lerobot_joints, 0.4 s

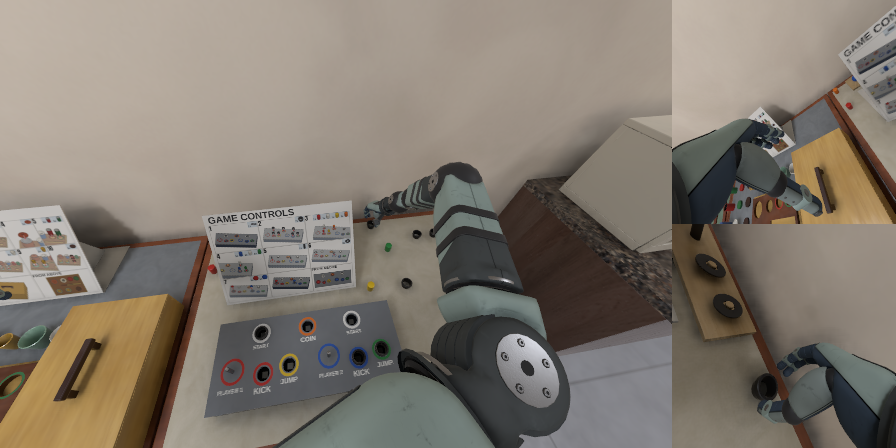R joints 102 40 1 66 -15 -4 -37, 574 -464 841, 0 0 -100, 100 1 0, 45, tips 13 11 104, 20 68 105, 5 68 105, -8 34 55. L joints 161 67 55 119 81 -9 -41, 437 331 1196, 1 1 -100, -100 -1 -1, 81, tips 13 10 103, 18 -89 104, 3 -89 105, -11 -90 102. Torso joints 789. Base. Head -30 49. Camera 122 -39 1519, 57 -32 -76, -49 -87 0
{"right_j1.pos": 102.3, "right_j2.pos": 39.9, "right_j3.pos": 1.1, "right_j4.pos": 66.2, "right_j5.pos": -14.8, "right_j6.pos": -4.2, "right_j7.pos": -37.0, "right_grip.pos": 56, "right_thumb_x.pos": 12.8, "right_thumb_y.pos": 10.5, "right_thumb_z.pos": 104.1, "right_index_x.pos": 19.6, "right_index_y.pos": 68.1, "right_index_z.pos": 105.1, "right_middle_x.pos": 5.2, "right_middle_y.pos": 68.3, "right_middle_z.pos": 105.0, "right_ring_x.pos": -8.3, "right_ring_y.pos": 33.7, "right_ring_z.pos": 55.4, "left_j1.pos": 160.9, "left_j2.pos": 66.9, "left_j3.pos": 54.8, "left_j4.pos": 118.7, "left_j5.pos": 80.9, "left_j6.pos": -8.7, "left_j7.pos": -41.4, "left_grip.pos": 100, "left_thumb_x.pos": 12.6, "left_thumb_y.pos": 10.3, "left_thumb_z.pos": 103.3, "left_index_x.pos": 17.7, "left_index_y.pos": -89.0, "left_index_z.pos": 104.3, "left_middle_x.pos": 3.4, "left_middle_y.pos": -89.5, "left_middle_z.pos": 105.3, "left_ring_x.pos": -10.6, "left_ring_y.pos": -90.1, "left_ring_z.pos": 102.1, "t1.pos": 788.7, "forward.pos": 0.0, "left.pos": 0.0, "turn_left.pos": 0.0, "pan.pos": -29.6, "tilt.pos": 49.2}

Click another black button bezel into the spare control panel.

{"right_j1.pos": 99.6, "right_j2.pos": 39.7, "right_j3.pos": 2.1, "right_j4.pos": 64.2, "right_j5.pos": -15.4, "right_j6.pos": -4.1, "right_j7.pos": -36.6, "right_grip.pos": 42, "right_thumb_x.pos": 12.8, "right_thumb_y.pos": 16.5, "right_thumb_z.pos": 104.1, "right_index_x.pos": 19.6, "right_index_y.pos": 63.1, "right_index_z.pos": 105.1, "right_middle_x.pos": 5.2, "right_middle_y.pos": 63.3, "right_middle_z.pos": 105.0, "right_ring_x.pos": -8.3, "right_ring_y.pos": 33.6, "right_ring_z.pos": 55.5, "left_j1.pos": 160.9, "left_j2.pos": 66.9, "left_j3.pos": 54.8, "left_j4.pos": 118.6, "left_j5.pos": 80.8, "left_j6.pos": -8.7, "left_j7.pos": -41.4, "left_grip.pos": 100, "left_thumb_x.pos": 12.6, "left_thumb_y.pos": 10.3, "left_thumb_z.pos": 103.3, "left_index_x.pos": 17.7, "left_index_y.pos": -89.0, "left_index_z.pos": 104.3, "left_middle_x.pos": 3.4, "left_middle_y.pos": -89.5, "left_middle_z.pos": 105.3, "left_ring_x.pos": -10.6, "left_ring_y.pos": -90.1, "left_ring_z.pos": 102.1, "t1.pos": 788.7, "forward.pos": 0.0, "left.pos": 0.0, "turn_left.pos": 0.0, "pan.pos": -29.6, "tilt.pos": 49.2}
